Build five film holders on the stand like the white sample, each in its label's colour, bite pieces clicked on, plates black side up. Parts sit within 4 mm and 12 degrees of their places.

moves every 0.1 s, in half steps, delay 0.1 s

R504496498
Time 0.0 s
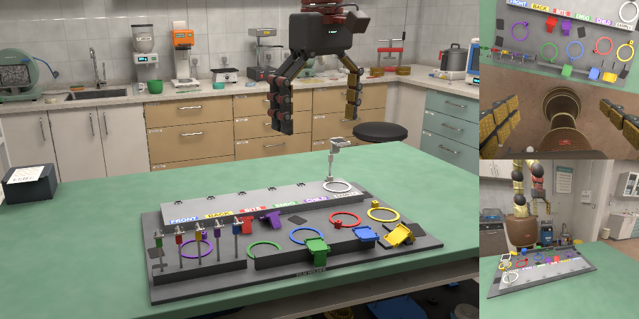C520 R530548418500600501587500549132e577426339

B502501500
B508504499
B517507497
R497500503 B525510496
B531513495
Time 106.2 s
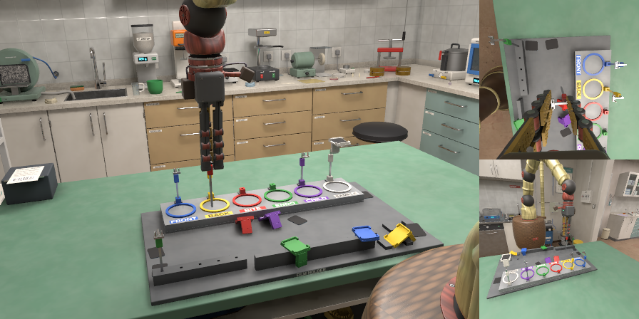C520 R483571456498600505474495596026e534443383

R543498609
R543502609
R542506607
R542512602
R536520585
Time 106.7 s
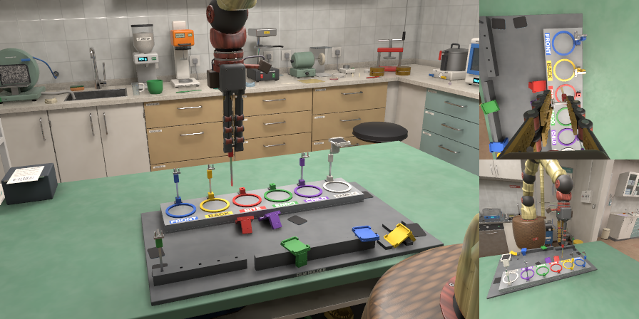C520 R492572482498600505474495596026e535451396

R526528563
R514528532
R506522508
hold
R500500494
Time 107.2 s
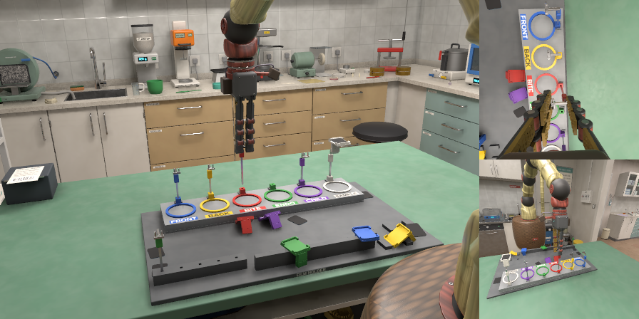C520 R498578496498600505474494596026e536460406

hold
hold
hold
hold
hold
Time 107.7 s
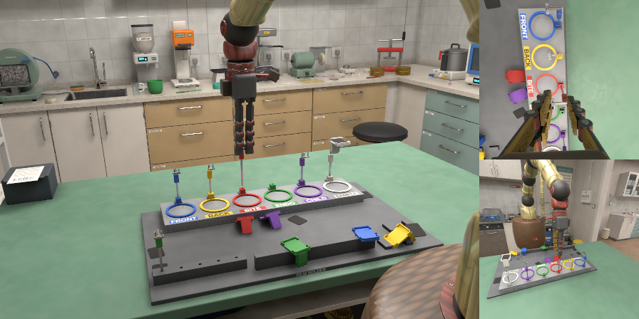C520 R498579496498600506474494596026e536460406

hold
hold
R503502497
R503506497
R503508497
R501504499
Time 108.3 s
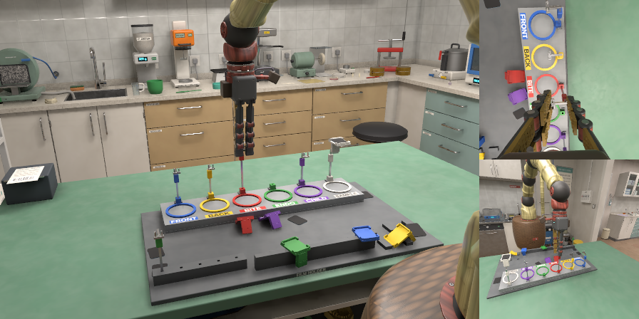C520 R498580496498600506474494596026e536461406

R501506499
R501506499
hold
hold
R504496498
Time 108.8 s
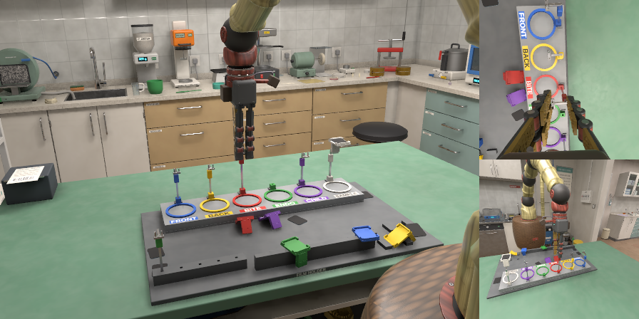C520 R497582496498600506474494596026e536462407

hold
hold
R501496499
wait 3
R501504499
R501512499
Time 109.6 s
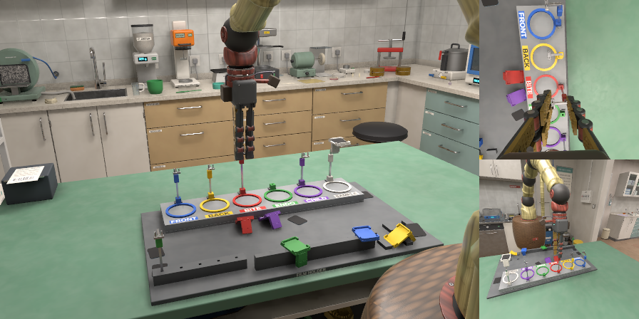C520 R498582496498600506474494596026e536462407

R503514497
R501512499
R503516497
R503522497
R503518497
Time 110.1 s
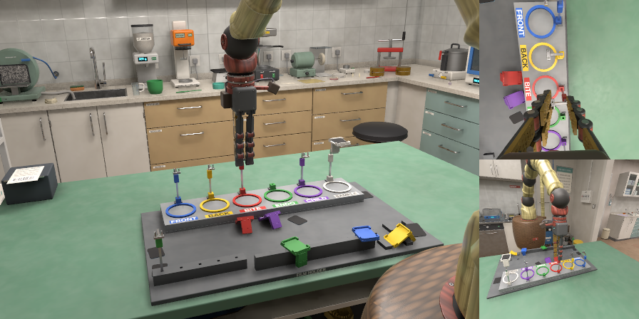C520 R497587496498600506474494596026e535464408

R501508499
R501500499
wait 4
R503498497500500500510
R503498497500500500508
hold
hold
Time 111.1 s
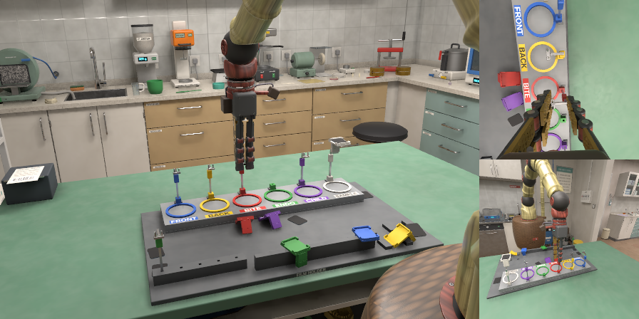C520 R497589496498600506474494596026e535465409

hold
hold
hold
hold
R501486499500500500507
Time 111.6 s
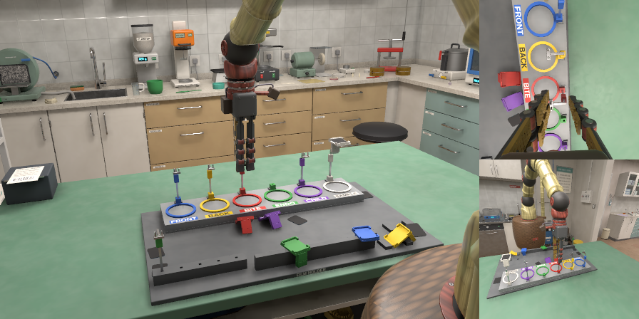C520 R498589496499600506474494596035e535465409

R501470499
R500456494500500500509
R497450483
R484452458
R469456428
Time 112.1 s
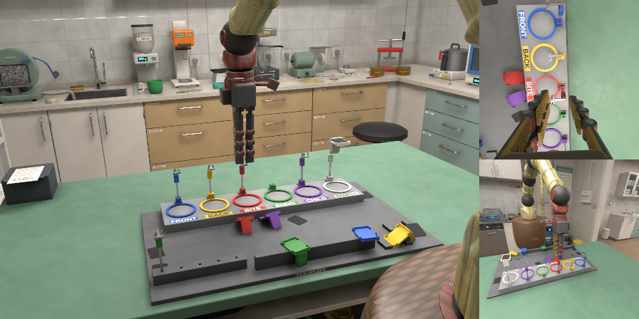C520 R497583495499600506474494596038e535461406

R457466402
R452474393
R451480391
R454486391
R454488391
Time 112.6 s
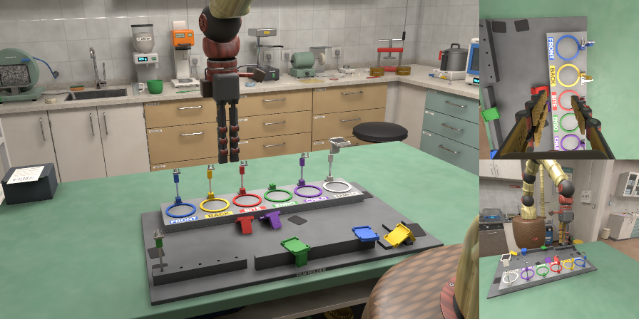C520 R485575469499600506474493596044e532447388

R455490393
R454492391
R452494393
R452498390
R452502393
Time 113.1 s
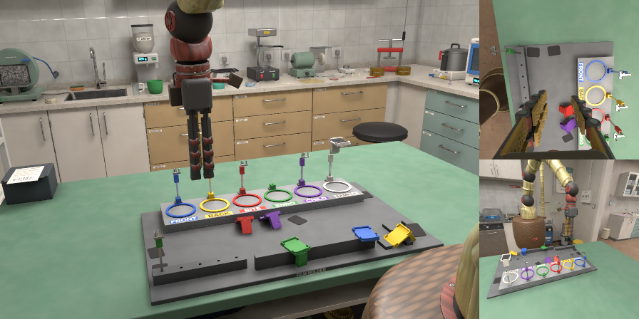C520 R473574442499600506474494596044e529441373

R452506393
R454512394
R458520404
R468528423
R479530453
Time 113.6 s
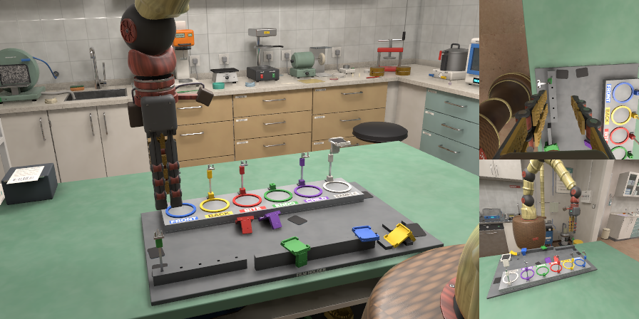C520 R461577416499600506474494596044e524439363

R492528479497500503500
R501518496
R504506501
hold
hold
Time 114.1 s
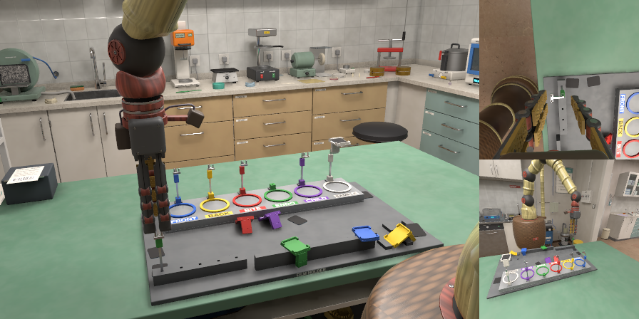C520 R459583412498600505474494596044e522441363

hold
hold
hold
R503506500
R503514500
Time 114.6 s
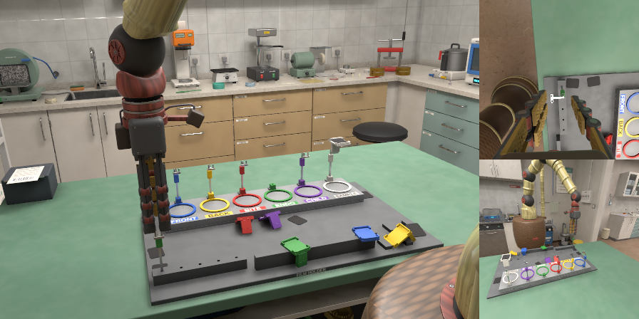C520 R459583412498600505474494596044e522441364

R503524500
R503526500
R504524501
R504516501500498500478
R503508500
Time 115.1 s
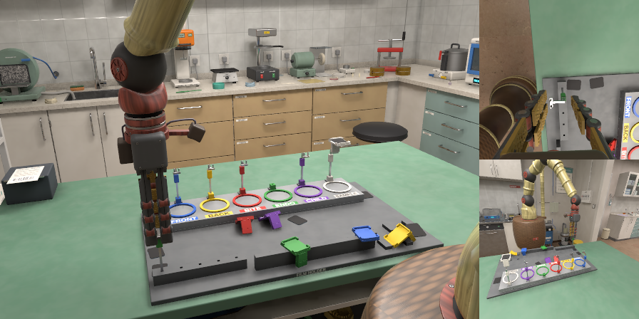C520 R459590412498600505474495596044e519445366

R504502498501500501500
hold
hold
R501496499
hold
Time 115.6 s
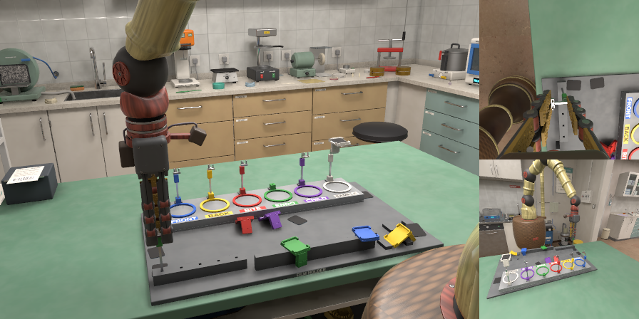C520 R459591412497600505474494596027e519445366

hold
R503496500500500500492
hold
hold
hold
hold
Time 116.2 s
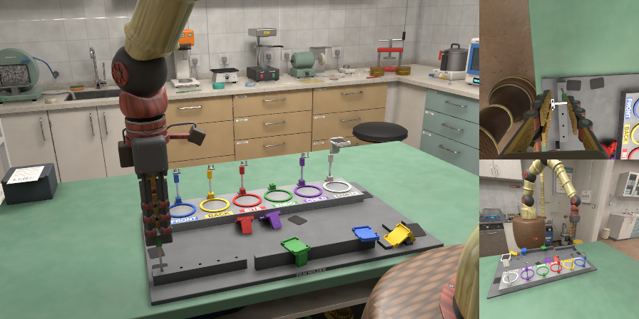C520 R459591412498600505474494596027e518445366

hold
hold
R503474497
R503452497
R503438500
R507444504
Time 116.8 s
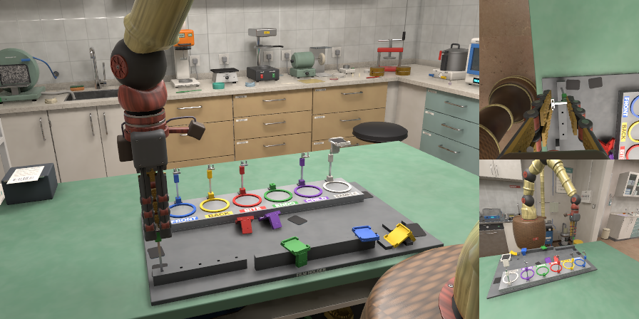C520 R459585412497600506474494596026e522441364

R522450529
R540456557
R557464580
R564470590
R566476594
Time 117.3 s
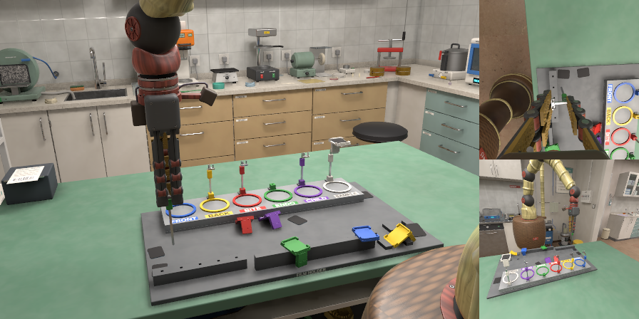C520 R467574424497600505474495596026e529438367

R566480594
R565484591
R567486592
R566486594
R567490595
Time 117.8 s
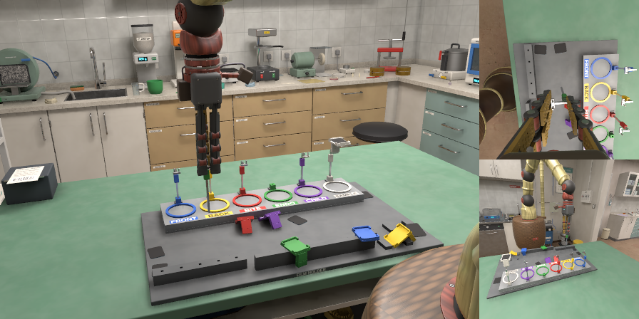C520 R481571446497600505474495596026e534439375

R567494592
R567494592
R566494594
R566498594
R566504594
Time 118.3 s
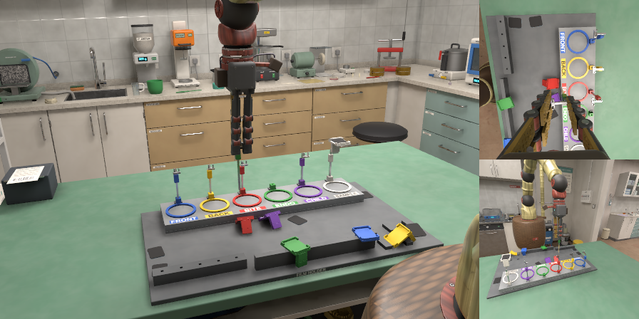C520 R497569470498600505474494596026e540444388

R566506594
R564512593
R563518588
R552526570
R537532548
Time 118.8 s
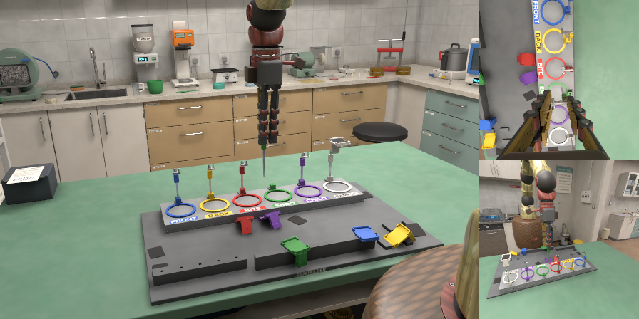C520 R513572494498600505474495596026e545453403

R518528522
R506520505
hold
R498502496
hold
